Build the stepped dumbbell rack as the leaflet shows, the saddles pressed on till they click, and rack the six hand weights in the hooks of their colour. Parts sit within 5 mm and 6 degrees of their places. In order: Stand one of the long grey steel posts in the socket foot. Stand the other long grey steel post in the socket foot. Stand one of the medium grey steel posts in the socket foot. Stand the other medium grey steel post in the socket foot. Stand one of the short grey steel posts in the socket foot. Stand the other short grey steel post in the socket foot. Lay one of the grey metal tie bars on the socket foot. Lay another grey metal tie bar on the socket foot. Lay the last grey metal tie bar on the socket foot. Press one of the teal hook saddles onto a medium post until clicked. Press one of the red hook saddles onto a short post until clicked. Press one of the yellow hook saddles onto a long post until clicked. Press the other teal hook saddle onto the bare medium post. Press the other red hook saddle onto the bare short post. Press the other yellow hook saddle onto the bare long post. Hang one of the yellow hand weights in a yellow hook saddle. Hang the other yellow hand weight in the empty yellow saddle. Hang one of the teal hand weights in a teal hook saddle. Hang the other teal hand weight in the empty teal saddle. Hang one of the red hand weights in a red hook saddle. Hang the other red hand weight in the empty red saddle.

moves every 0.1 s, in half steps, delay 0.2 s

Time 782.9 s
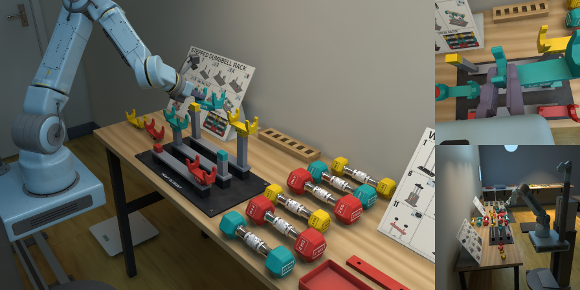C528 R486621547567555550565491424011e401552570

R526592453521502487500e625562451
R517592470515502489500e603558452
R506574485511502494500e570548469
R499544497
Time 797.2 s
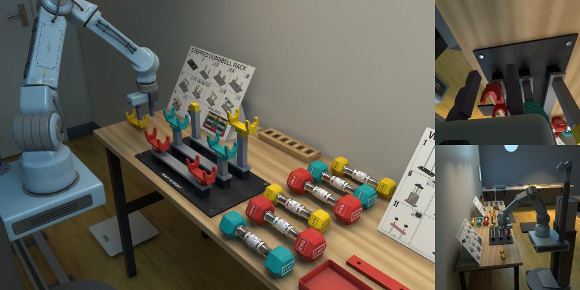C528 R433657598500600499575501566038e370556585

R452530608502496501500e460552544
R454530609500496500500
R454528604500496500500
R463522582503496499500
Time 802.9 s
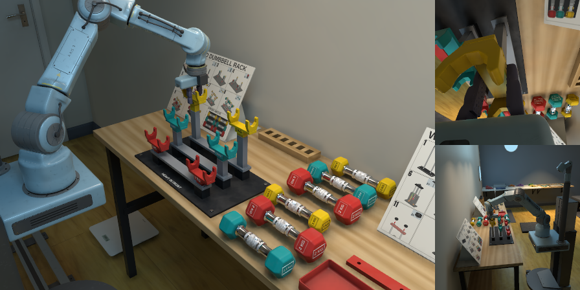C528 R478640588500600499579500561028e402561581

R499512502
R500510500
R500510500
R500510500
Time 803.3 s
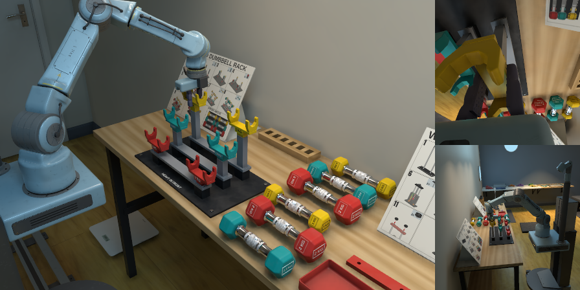C528 R478643589500600499579500561028e402562582

R500512500
R500514500
R500518500
R500522500
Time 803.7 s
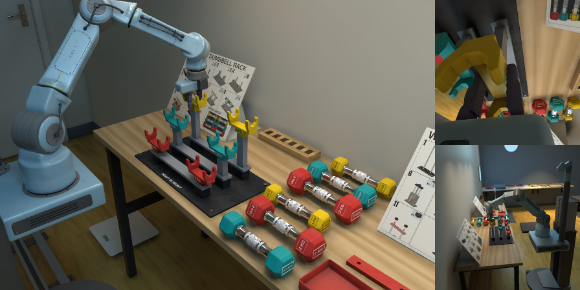C528 R478644589500600499579500561028e403562582

hold
R502500501500500500500
hold
hold
hold
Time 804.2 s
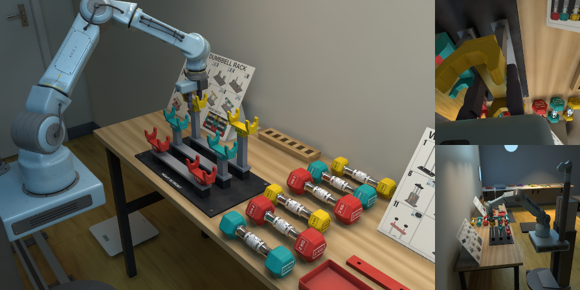C528 R478644589500600499579501561028e403562582

hold
hold
R502500501500500500510
R504500502
hold
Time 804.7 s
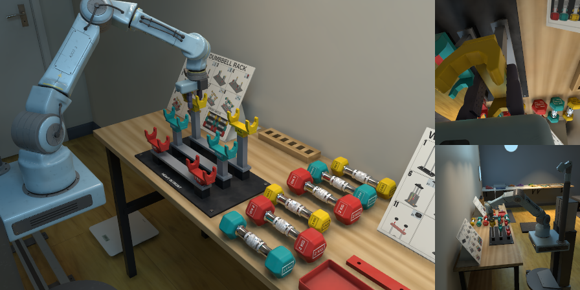C528 R478644589500600499579501561028e403562582

hold
hold
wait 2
R500478500
R500454500
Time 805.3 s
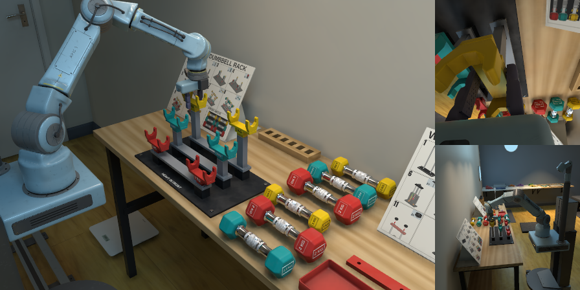C528 R479644589500600499579501561038e403563582

R500430500
R500418500
R500428500
R500444500
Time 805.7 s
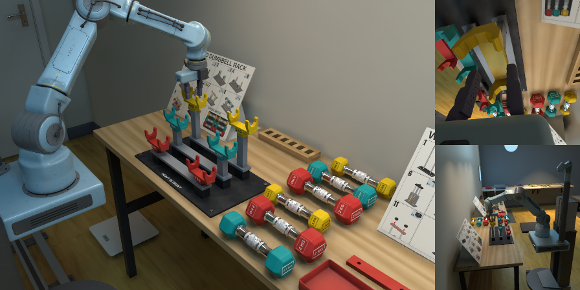C528 R479633589500600499579501561038e402559579

R500472500
hold
hold
hold
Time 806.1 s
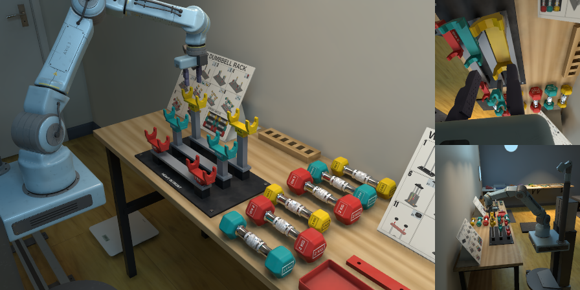C528 R479623589500600499579501561038e400555575

B500497497
B500488487
B500475473
B501462459
B502450448
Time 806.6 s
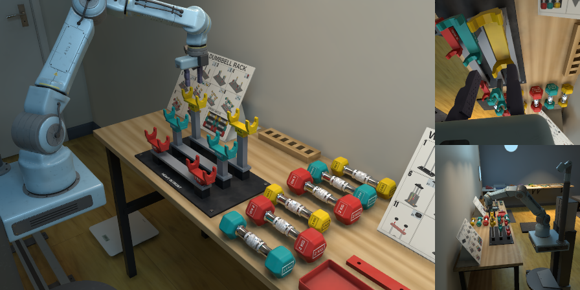C528 R481623586500600499580501560038e402555573

B504443441
B507439436
B510438433
B513441436
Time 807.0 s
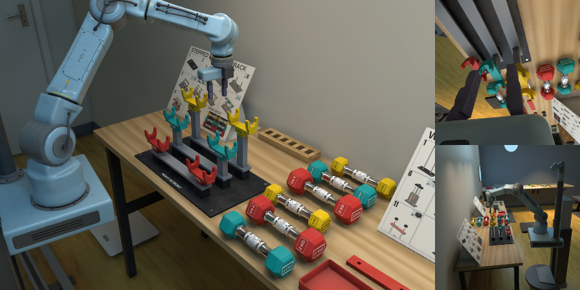C528 R504623551500600499588501548038e424555550

B514449443
B512460452
B506482463
B501498476
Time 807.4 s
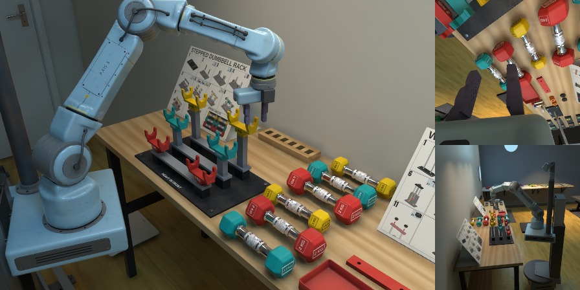C528 R529623504499600500595501530038e451555518

hold
hold
hold
hold
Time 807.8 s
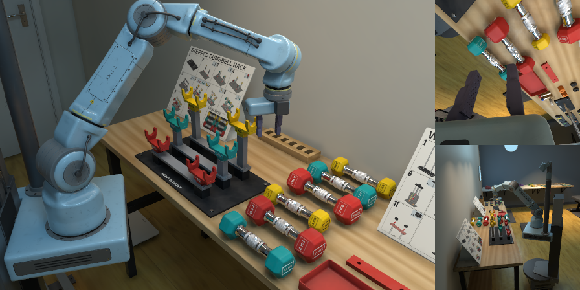C528 R534623489499600500597501523038e457555509

hold
R504488502502484496500
R510478506500466494500
R518478510499454491500
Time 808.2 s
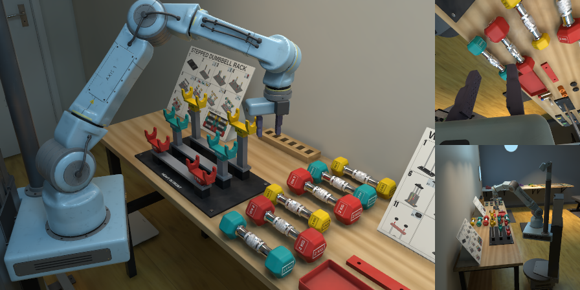C528 R534623489499600499597501523038e457555510

R529486514498444488500
R537494520497440486500
R541500522495440485500
R544506525495440487500
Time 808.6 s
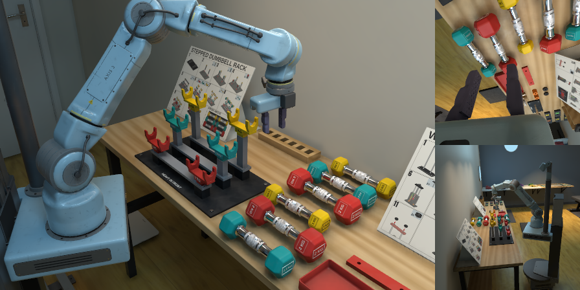C528 R538619491505600500585495553038e456553506

R545510523493440486500
R546514524493440486500
R549516527490440487500
R550518525488442486500
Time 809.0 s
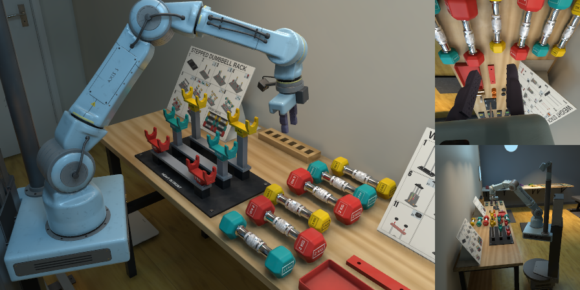C528 R547620496515599501552491585038e459554503

R547516526488442486500
R547516526487442486500
R550518525487442486500e527526503
R549516527485444485500e525526502
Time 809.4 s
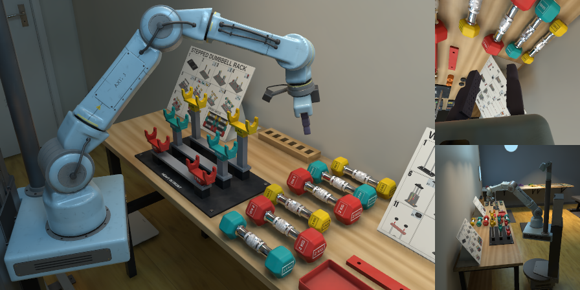C528 R558624501523597502509496600038e465558501

R549516527483444484503e527526498
R550518525481442483500
R550518525480444485500
R549518527480446485500
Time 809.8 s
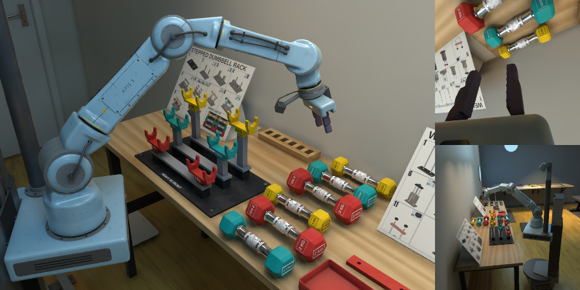C528 R569627507532595503466509594038e472564501

R549518527478446484500
R548520525477444484500
R545524523475446483500
R541532522475446483500
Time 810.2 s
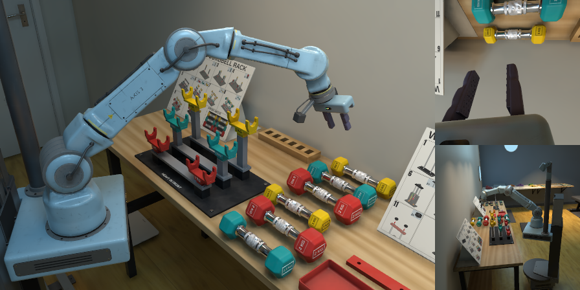C528 R579631513541591504433527569041e478571500

R537538520472448484500
R534548517472448484500
R530554517470448483500
R527564513470450483500
